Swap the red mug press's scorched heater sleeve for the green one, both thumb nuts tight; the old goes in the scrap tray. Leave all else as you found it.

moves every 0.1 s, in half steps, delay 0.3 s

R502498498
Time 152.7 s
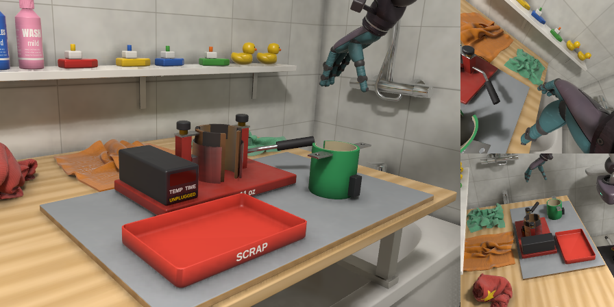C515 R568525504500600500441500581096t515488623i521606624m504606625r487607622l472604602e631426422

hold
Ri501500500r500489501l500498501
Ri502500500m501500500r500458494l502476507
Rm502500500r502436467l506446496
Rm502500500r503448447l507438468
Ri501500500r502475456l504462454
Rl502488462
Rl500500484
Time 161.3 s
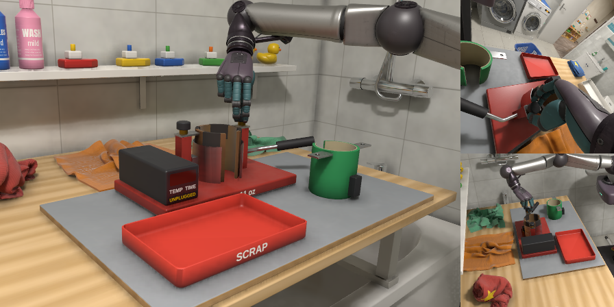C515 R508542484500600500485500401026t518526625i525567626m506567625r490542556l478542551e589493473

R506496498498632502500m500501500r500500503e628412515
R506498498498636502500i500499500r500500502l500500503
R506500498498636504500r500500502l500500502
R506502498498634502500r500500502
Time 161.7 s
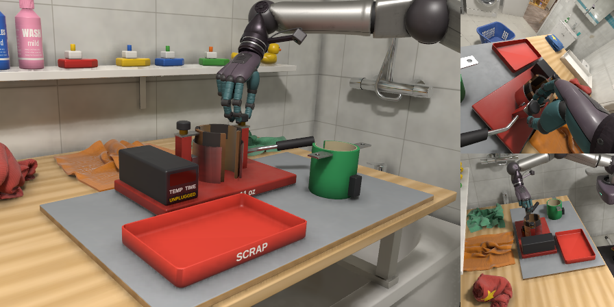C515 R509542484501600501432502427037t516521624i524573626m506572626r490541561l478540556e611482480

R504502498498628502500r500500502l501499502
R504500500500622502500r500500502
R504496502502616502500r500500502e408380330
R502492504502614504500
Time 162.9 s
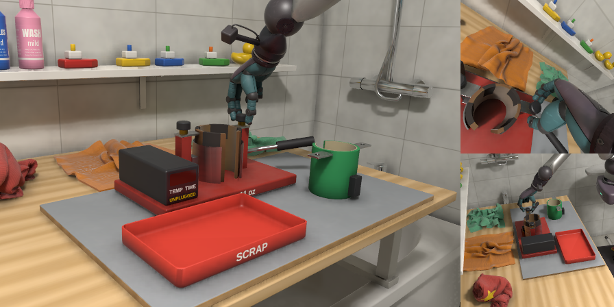C515 R509542484500600498470502595037t515521624i524572626m506573625r490541566l479539559e586443425

R502496496500636498500
R502498494500636498500t500503500i500497500m500498500
R502498494500624498500t500505500i500494500m500496500
R502500494500608498500t500505500i500494500m500496500
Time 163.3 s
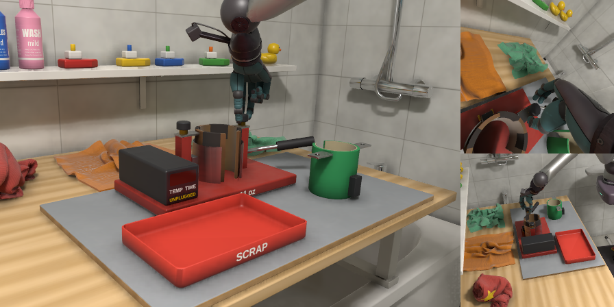C515 R509542485499600500545500589037t515521624i524572626m506573625r490541566l479539559e571457423

R504498494498576498500t500505500i500494500m500496500
R506498496498544498500t500504500m500496500
Rt499504500m500496500
Rt500502499i500497499m501500500
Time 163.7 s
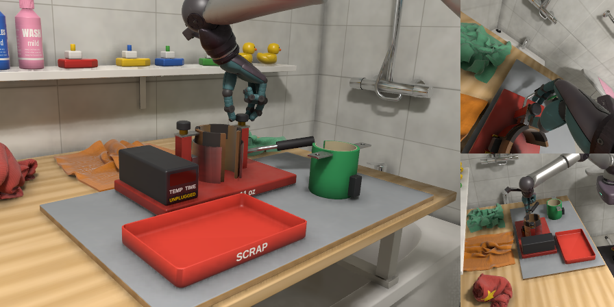C515 R508542484499600501588500547028t515525624i524567626m506569625r490541566l479539559e563472428

Rt501509498i499495499m500498499r500500499l500501499
Rt501516495i499492497m500495497r500500497l501500497
R502498498500492500500t502518495i498491497m499493497
R502498498500468500500i498490497m500493498r500500497l501500497
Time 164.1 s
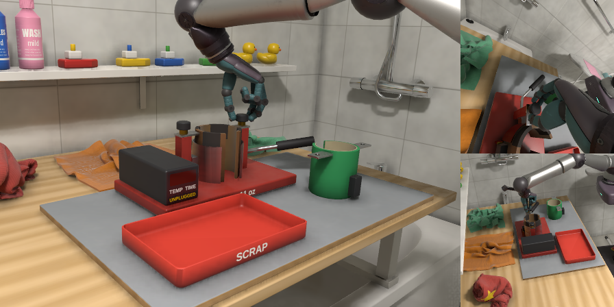C515 R509542484500600500596500529024t515527625i524565626m506567625r490541566l479539559e561479432

R504496498500438502500r500500497l501500497
R504496498500406502500t501517495e543390451
R504498498500384500500r500500497l500500498
R504498498500370500500
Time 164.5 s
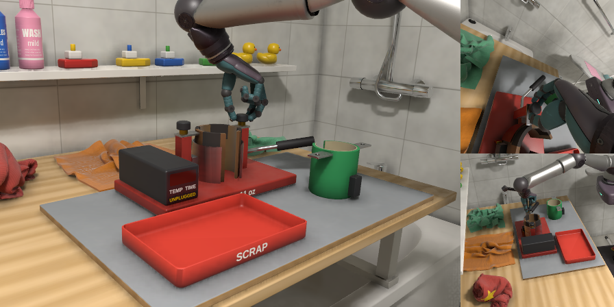C515 R509542484500600500594500534022t516528624i524564625m506566624r490540563l479539557e561478431

R504498498500366500500r500501497l500501498
R504498498500364500500
R504498498502366502500
R504498498502366502500r500501498l500501499e593434532
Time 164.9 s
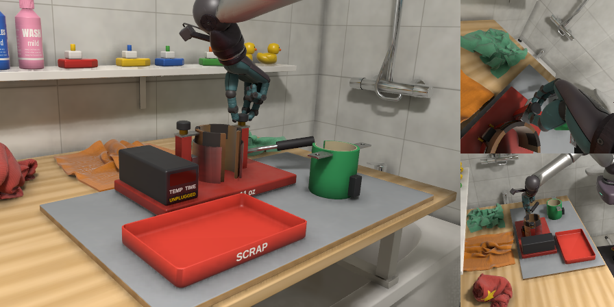C515 R509542484500600500559500581022t516528624i524564625m506565625r490540559l479539554e569459423

R506498498500368502500
R506498500500374500500
R506500500500380502500t500517495r499501499l500501499
R504500500500388502500
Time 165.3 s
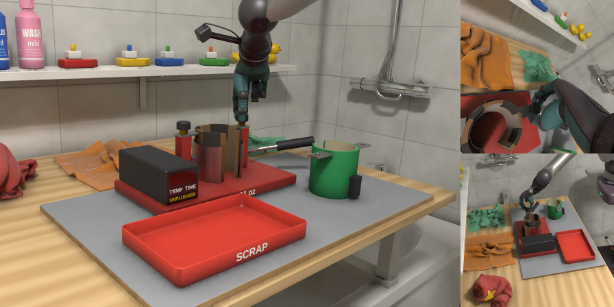C515 R509542484500600500486500599022t516528624i524564625m506565625r490541557l479540552e584445423

R504500500500392502500
R504500500498394502500
R504498502498390502500
R504496504496384502500
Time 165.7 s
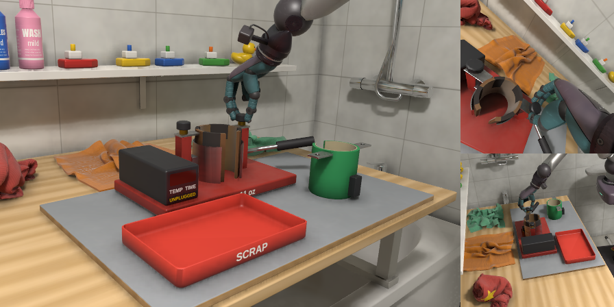C515 R509542484501600500425501567021t516529624i524565626m506566625r490542556l478542551e599441438

R502496504496378502500e562670655
R502494504496372502500
R502496504496368502500
R502496504496366502500
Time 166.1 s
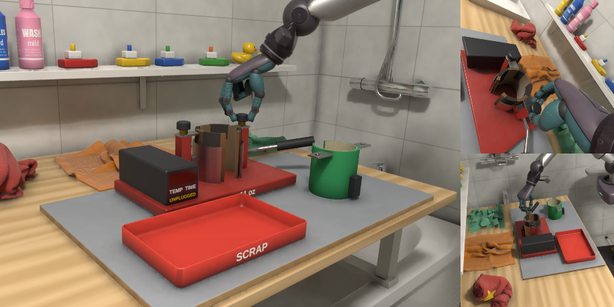C515 R509542484502600502400502502021t515529624i524564625m506566625r490542556l478542551e617461471

R502496504494364502500
R502496502494368500500
R502496502496380500500
R502496500496400498500t498513496i499493498m500496498
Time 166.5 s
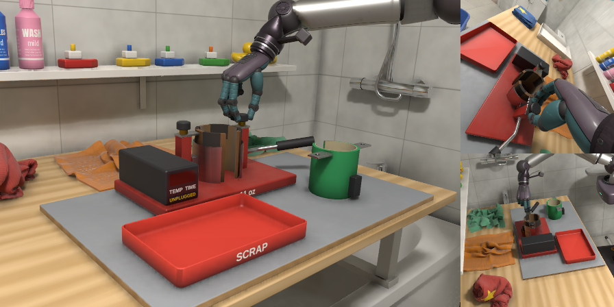C515 R509542484501600502420502441022t517528624i524564625m506565625r490542556l478542551e614480480

R504496500498436498500t499504499i500497499m500499499
R504498500498472498500t499498500i500501500m500501500
R504498500498516498500t499496500i499502500m500503500
R506498500498554500500t499495500i499504500m500505500e571484542
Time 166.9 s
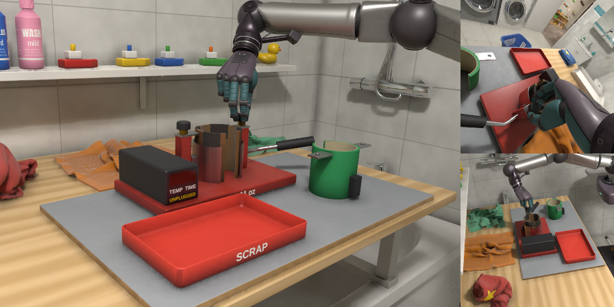C515 R509542484499600501482501402022t519528624i524565626m506565625r490542556l478542551e588493472

R506498502498590500500t497494500i499507499m500506500r500500503l500498504
R508496500500614500500t497496500r500499503l500499503
R508496498498628500500t498498500i500503500r500498507l501498506e641430537
R506498498498634502500t499500500r500500504l501500503
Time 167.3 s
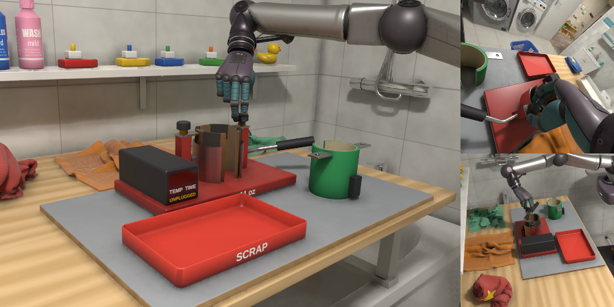C515 R508542484500600501479501402028t518524624i524567626m506568625r490542556l478542551e590492474

R506500498498636502500r500499503l500500503
R506500498498634502500r500500502l500500502
R506500498498632502500m500500501r500500502
R504502500500628502500r500500502
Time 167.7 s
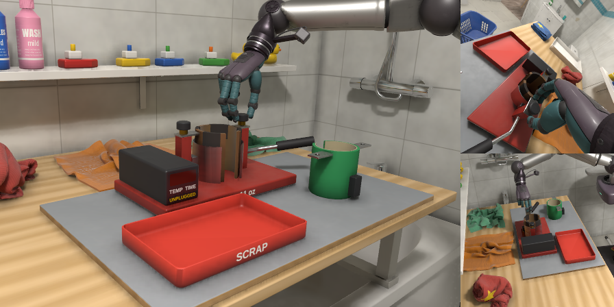C515 R509541484501600501423502437037t516521624i523573626m507572625r490541562l478540556e612481480

R504500500500622504500r500500502l501500501
R504496502502616504500
R504490504502612504500e396420326
R502488506502612502500r500499501l500499501e398454340
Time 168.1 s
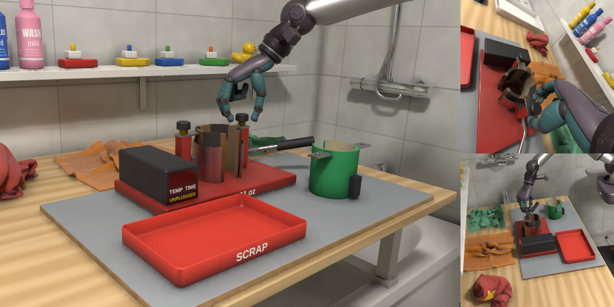C515 R509542483502600500400502506037t516521624i524573626m507572625r490541564l478540558e616457467

R500486506502614502500e403484362
R500488506504620502500e405508386
R500490504504628502500
R500492502504634500500
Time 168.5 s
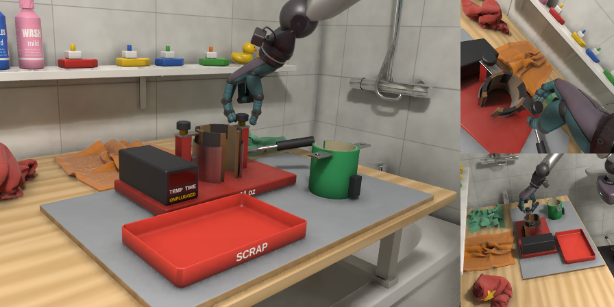C515 R509543483501600499424502565037t516521624i524573626m507572626r490541565l479539559e600441440

R500494500504636498500
R500496500502636498500
R500498498502636498500
R502498496502636498500
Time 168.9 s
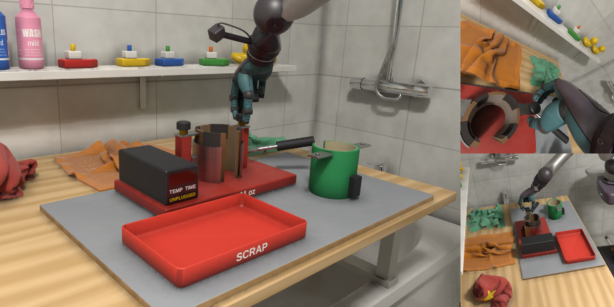C515 R509542484499600499483501599037t516521624i524573626m507572626r490540566l478539560e585444424

R502498494500634498500t499505500i500494500m500494500
R502500494500620498500
R504500496498602498500t500505500i500494500m500494500
R504500496498568498500t500505500i500495500m500495500
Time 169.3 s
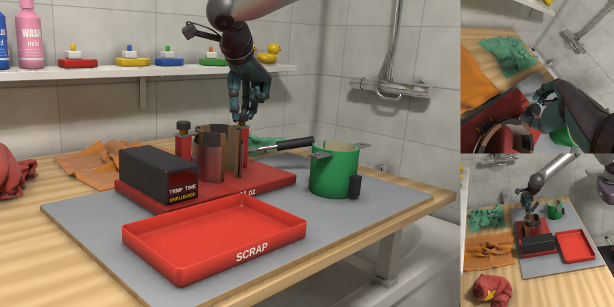C515 R509541485499600500557500582037t516521624i524573626m507572626r490540566l478539560e570458423

R504498496498532498500t500504500m500499499
R504498496498488500500t500503499i500498499m500497498
R504500496500450500500t501509497i499495498m499494497r500501498l501501498e519440474
R504498496500416500500t502515495i499492497m499490496r500500497
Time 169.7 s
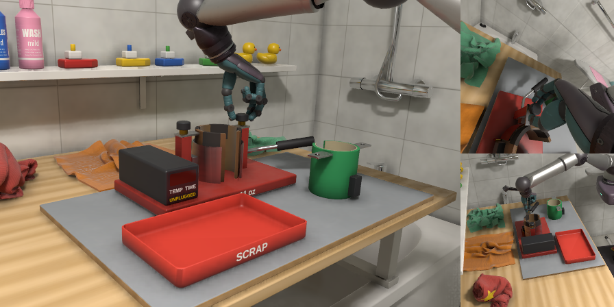C515 R509541484500600500594500533025t515526625i524565626m507567626r490540566l478539560e561478431

R504498498500390500500t501516496l501501497
R504496498500374500500t500516496i499492498r500500497
R504496498500366500500m500492498r500500497l501500498
R504496498500364500500l500500498
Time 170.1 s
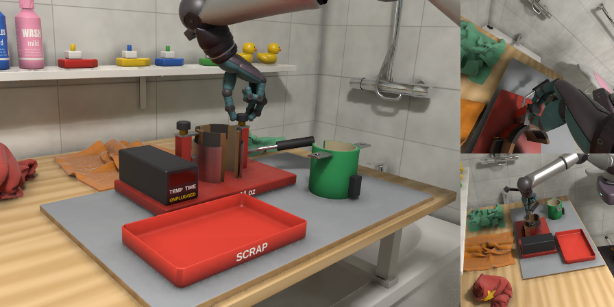C515 R509542484500600500586500551022t516528624i524564625m506565625r490540564l479539558e563470428

R504496498502364500500t499516495r500500497l500500498
R506498498502364500500e593428526
R506498498502364502500m500493497r500501497l500501498
R506498498500370502500
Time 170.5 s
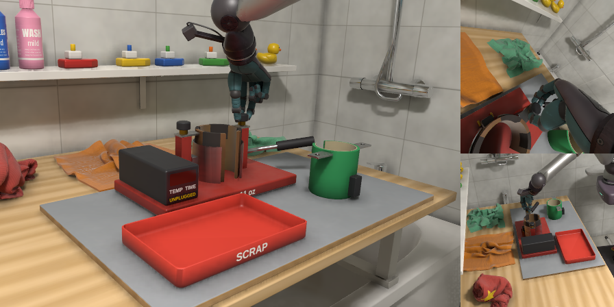C515 R509542484500600499530501595022t516528624i524564625m506565625r490540561l479540556e575452422

R506498498500378502500
R506500498500386500500r500501498l500501498
R506500500500388502500
R504500500500390502500
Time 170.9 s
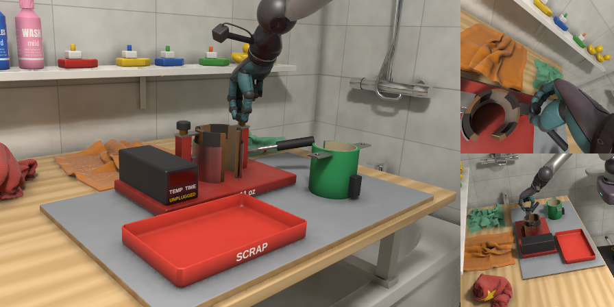C515 R509542484501600499456501590021t516528624i524564625m506565625r490541558l478541553e590441428

R504498502500386502500t499514496m500491497r500501499
R504496502498382502500e596638678
R504494504498376504500
R504494506496372504500
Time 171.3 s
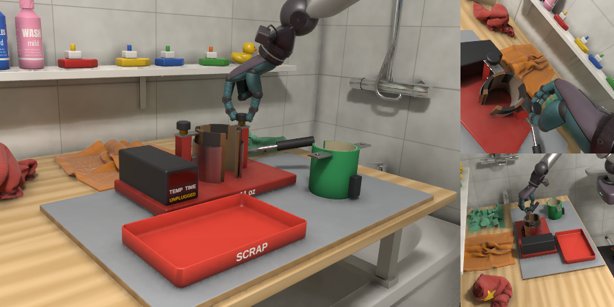C515 R509542484502600500411501545021t515529624i524564625m506566625r490542556l478542551e606444449

R504494506496368504500
R502496504496366502500
R502496504498364502500
R502496504498366502500
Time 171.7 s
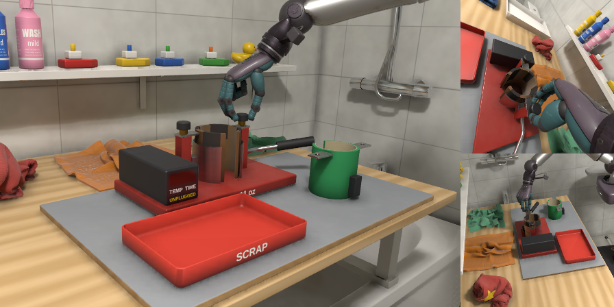C515 R509542484502600501402502478022t515528624i524563625m506565625r490542556l478542551e618467475

R502496502498376502500t498516496m500493498r499501500
R502496502498394500500
R502496500498426500500
Rt496514495i498491497m500492497
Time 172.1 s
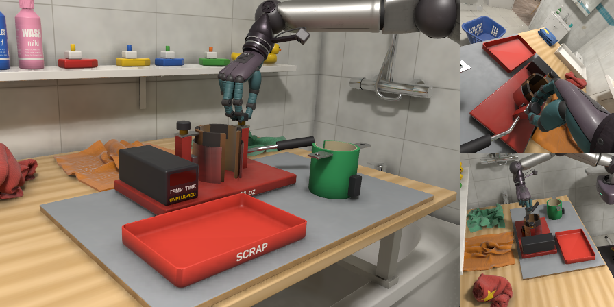C515 R509541484500600501452501412022t517528624i524564625m506565625r490542556l478542551e599489477

hold
hold
hold
hold
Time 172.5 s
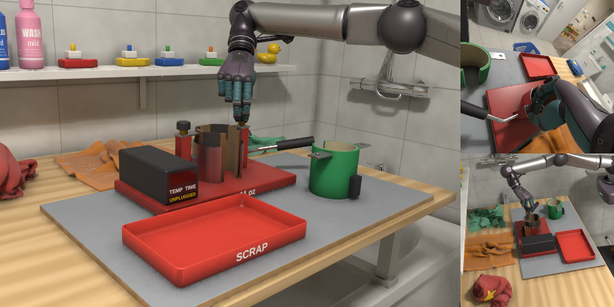C515 R509541484499600500489500401022t517529624i524565625m506565626r489543556l478542551e587493471

Rt497509498i499495499m500495499
R502496500500506500500t500502500i500499500m500499500
R502496500500528500500t500498500i500502500m500502500e535494523
R502498500500556500500t500497500i500504500m500504500
R504498500500590500500t499494500i500507500m500507500r500499501l500499501
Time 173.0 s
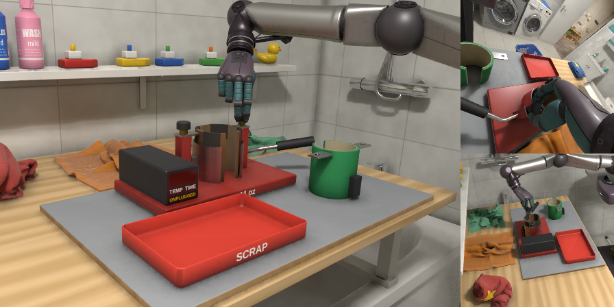C515 R509541484500600500491500400022t516528624i524564625m507565626r489543556l478542551e585493471

R506496500500614500500t499494500i500506500m500506500r500500503l500499504e639450555
R506496498498628502500t499497500m500503499r500498506l500499503
R506496498498632502500r500499504l501498504
R504498498498634504500r501497504l501498503
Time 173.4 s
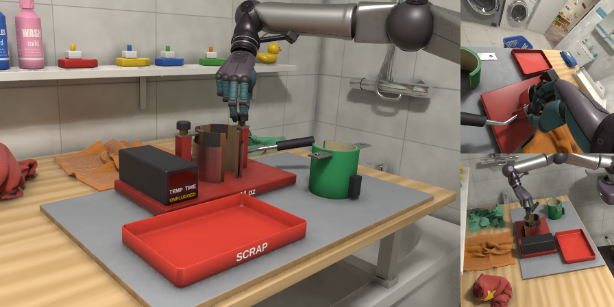C515 R508541484500600501466501406030t517524624i524569626m507569626r490543556l478541551e595490476

R504500498498634502500t499500500r501498503l501499503
R504502498500632502500r500499503
R504502498500628502500l501500502
R504500500502620502500
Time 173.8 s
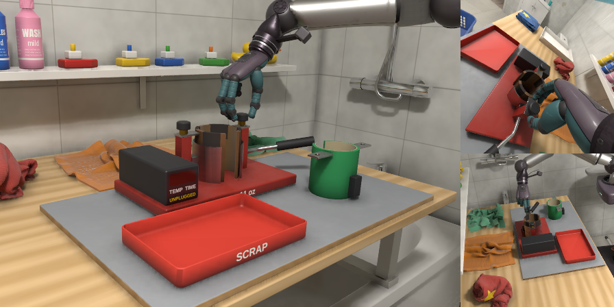C515 R509541484501600501408501461037t516521624i524573626m507572625r490540562l478539557e618471477

R504496502502614504500r500501502l500500502
R504492504502612504500
R502488504502612504500e396452336
R502486504504614502500e403480360
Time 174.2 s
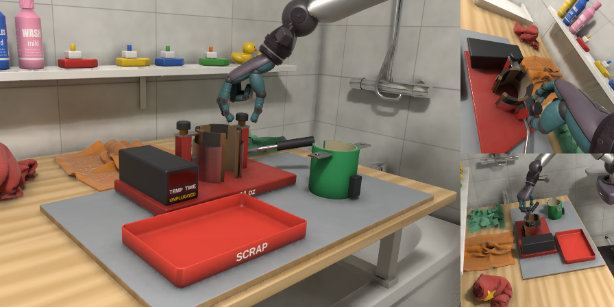C515 R509542483502600499403502523037t515521624i524573626m507572625r490540565l479539559e613451461

R500486504504620500500
R500490504504626500500
R500492502504632500500
R500494500504634498500
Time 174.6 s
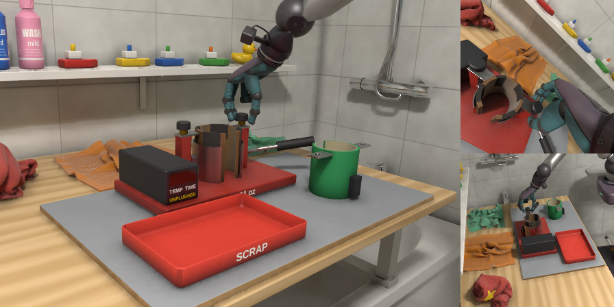C515 R509542483500600498442502581037t515521624i524573626m507572625r490540566l478539560e593441430

R502496498504636498500
R502496498502636498500
R502498496500636498500
R502498496500632498500t500504500i500495500m500496500
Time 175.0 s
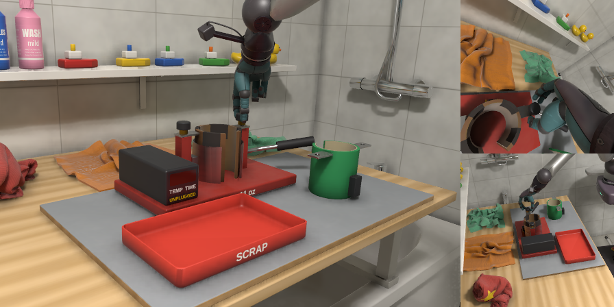C515 R509541484499600499502501600037t515521624i524573626m507572625r490540566l478539560e582446423

R502500494500620498500t500505500i500494500
R502500494498602498500m500495500
R504498496498568498500t500504500i500494500m500495500
R504498496498532498500t500504500m500495500
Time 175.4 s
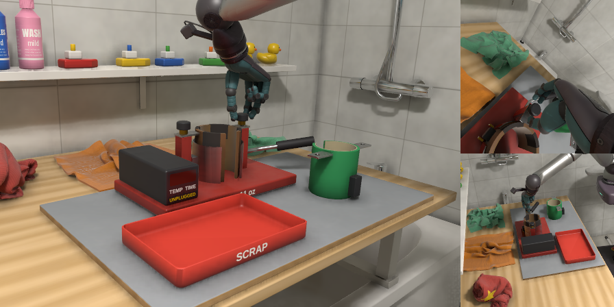C515 R509541485499600500577501563033t515523624i524570626m507571625r490540566l478539560e564468426

R504498496498488498500m499500500
R504498496500450500500i499498499m499498499e517442474
R504498496500414500500t501509497i499495498m499495498r500500497l501501498
R504498498500388500500t501515495i498492497m500492497l501500497
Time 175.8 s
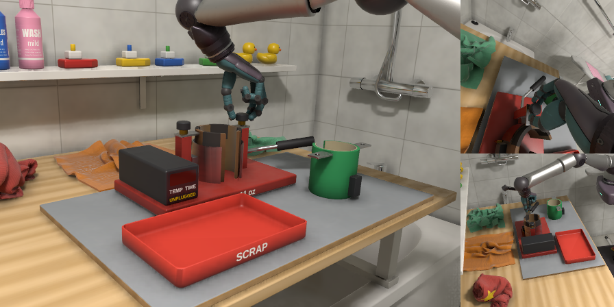C515 R509541484500600500595500532024t515527624i524565626m507567626r490540566l478539560e561477431

R504496498500374500500t500516495i499492497r500500497
R504496498500366500500i499491498m500493498r500500497l501500497
R504496498500364500500t499516496i499492498r500500497e590398488
R506496498502364500500r500500497l501500498
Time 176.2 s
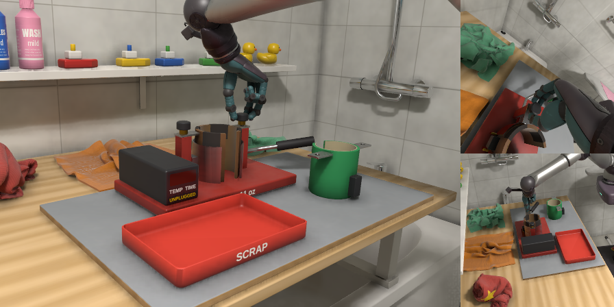C515 R509541484500600500570500571022t516528624i524564625m506565625r490540564l479539558e568460424

R506496498502364500500r500500497l500500498
R506496498502364500500
R506498498500370500500t499517495r500501497l500500498
R506498498500376502500
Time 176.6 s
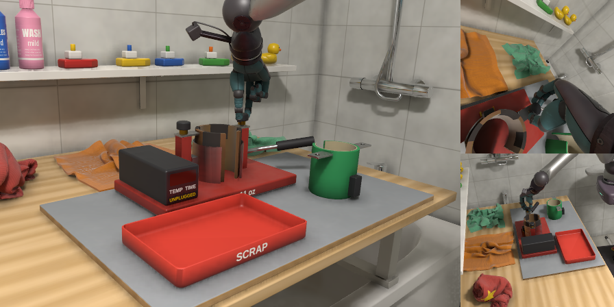C515 R509541484500600499512501599022t516527624i524563625m506565625r490540561l479539555e579448422

R506498498500384502500t498516495l500501498
R506498500500388502500e608532653
R506500500500390502500r499501499
R504498502500384502500
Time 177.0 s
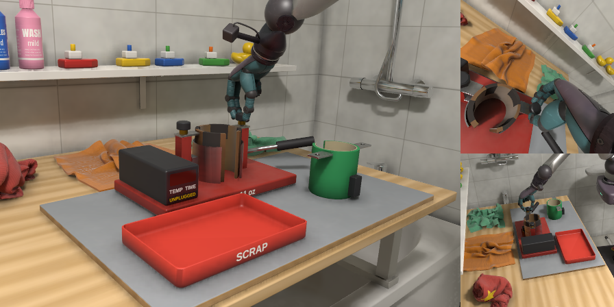C515 R509541484501600499441502581021t516528624i524564625m506565625r490541558l479539553e594441431

R504496504500378504500l500501499
R504494504498372504500r500501499
R504494506498368504500
R504494506496364504500
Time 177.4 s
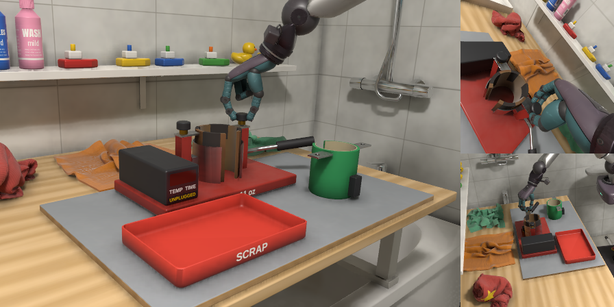C515 R509542483502600500405502531021t514529624i524564625m506566625r490542557l479540552e610448456

R502494506496364504500
R502496504498364502500e388620511
R500496502498366502500
R500496502498378502500
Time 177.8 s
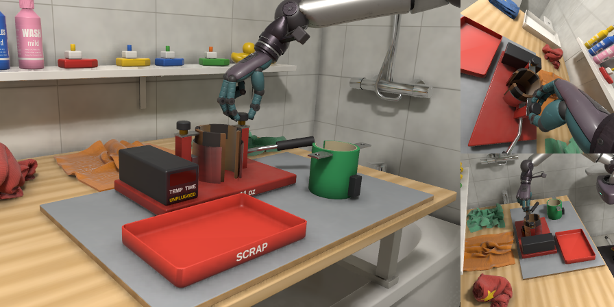C515 R509541484502600501409502459021t515528624i524563625m506565625r490542556l478541551e617473478

R500496502498396500500t498513497i499493498m500494498
R502496500498430500500t499504499i499497499m500498499
R502496500500466500500t499498500i499500500m500501500
R502496500500510500500t499496500i500502500m500503500
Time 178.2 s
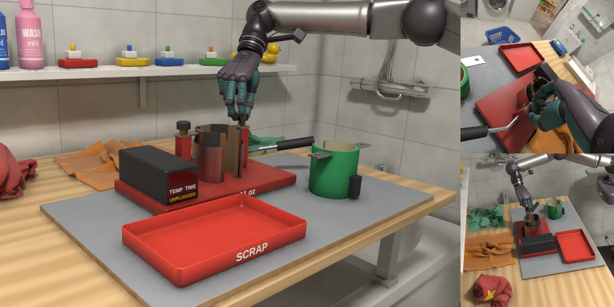C515 R509541484500600501461501408021t517528624i524564625m506565625r490542556l478541551e598490477

R502496500500548500500t499495500i500504500m500505500
R504498500500586500500t499494500i500507500m500505500r500498503l501498502
R506498500500610500500t499496500i499507499r500498506l501498505e639450555
R506498498500626502500t499498500i499503500r500498506l500499504
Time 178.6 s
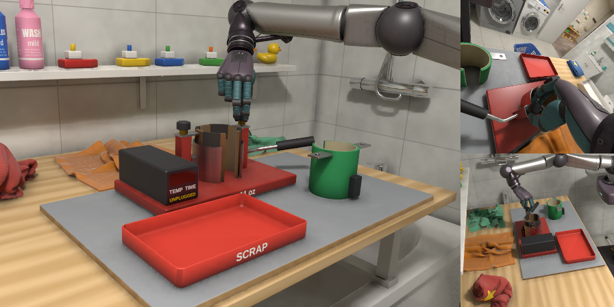C515 R509541484500600500487500401026t517526624i524566626m506567625r490542556l478541551e587493472

R506496496500632502500r500500503l500499503
R504498496500634502500i500499500r500500502l500500502
R504500496498634502500r500500502
R504502496500632504500l501500502
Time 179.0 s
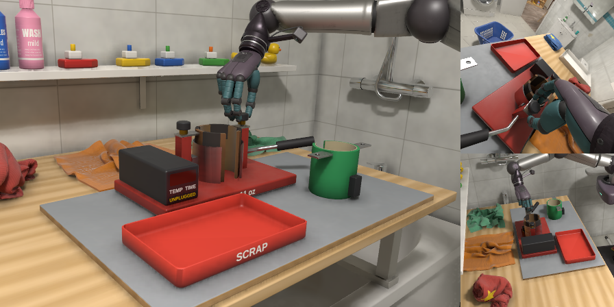C515 R509541485501600501437501422036t516521624i524573625m506572625r490540561l479539555e606485480

R504502498500628504500r500500502
R504498498502622502500r500500502l500500502
R504496502502616502500r500500502l500500502
R502490504502612502500e398416326
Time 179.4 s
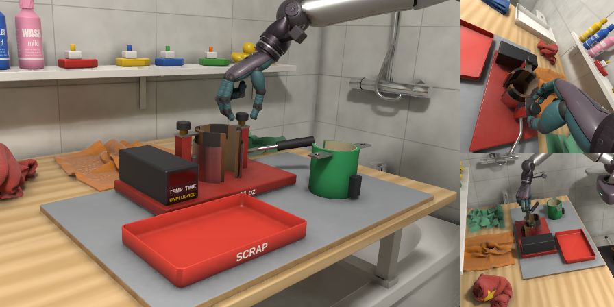C515 R509541484502600500401502487036t515521624i523572625m506572625r490540564l478539557e618464473

R502488504504610504500e398450340
R502486504504612504500
R500488504504618502500
R500488502504626500500
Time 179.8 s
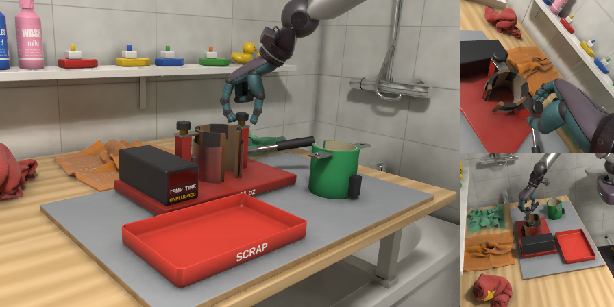C515 R509543483502600499414503551036t515521624i524572625m506572625r490540566l479539559e605443447

R500492502504632500500
R500494500504634498500
R500496498504634498500
R500496496502634498500e406596504
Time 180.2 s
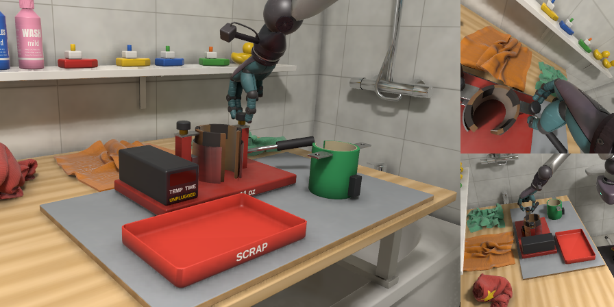C515 R509541484500600498464502593036t515521624i524572625m506572625r490540566l479539560e589442427

R502498496502634498500
R502498496500634498500t500503500i500497500m500496500
R504498496500622498500t500505500i500496500m500495500
R502498494498606498500i500496500m500495500
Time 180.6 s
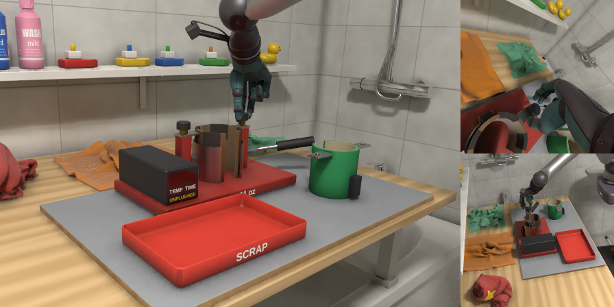C515 R509541484499600500547501588036t515521624i524572625m506572625r490540566l479539560e571457423

R504498494498572498500t499504500i500496500m500495500
R504500496498540498500t499503500i500496500m500496500
Rt500503500i500496500m500499499
Rt500501500i500500499m500498499
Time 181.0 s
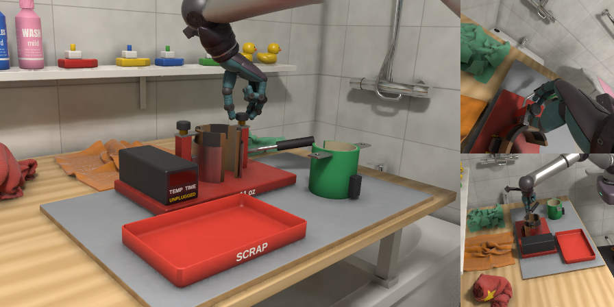C515 R509541484499600501589500545028t516525624i524569625m506568625r490540566l479539560e563472429

Rt501508498i500498499m500495498r500500498l500500499
R504498498t501512497i499496499m500493498r500500497l501500497
Rt501511497
Rt501511497i499495499m500493498r500500497l501501497
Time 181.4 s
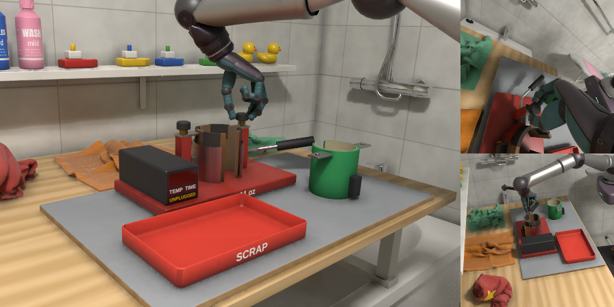C515 R509541484500600500596500529025t515527624i524566625m506567625r490540566l479539560e561479432

R504498498500490500500r500500497l501501497
R504498500500464500500
R504498500500434500500r500500497l500500498
R504498500500404502500
